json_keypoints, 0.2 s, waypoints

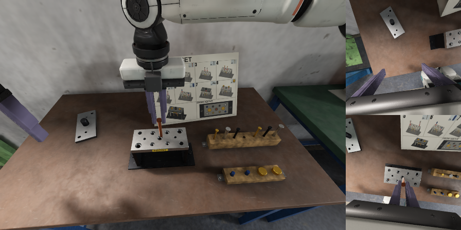R 428 39 219, 0 0 -100, 6 -100 0, 15. L 346 373 249, 0 0 -100, 0 -100 0, 128. Base. Camera 151 0 507, 71 0 -71, 0 -100 0
{"right": {"points": [428.3, 39.6, 338.6, 427.1, 56.5, 218.5, 429.2, 21.9, 218.6]}, "left": {"points": [345.6, 373.0, 369.4, 345.6, 298.8, 249.5, 345.5, 446.8, 249.3]}, "base": [0.0, 0.0, 0.000]}

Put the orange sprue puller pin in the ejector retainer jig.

{"right": {"points": [428.1, 41.9, 332.6, 427.5, 52.1, 212.6, 428.8, 32.1, 212.5]}, "left": {"points": [345.6, 372.6, 369.6, 345.6, 298.4, 249.7, 345.5, 446.4, 249.5]}, "base": [-0.1, 0.0, 0.000]}
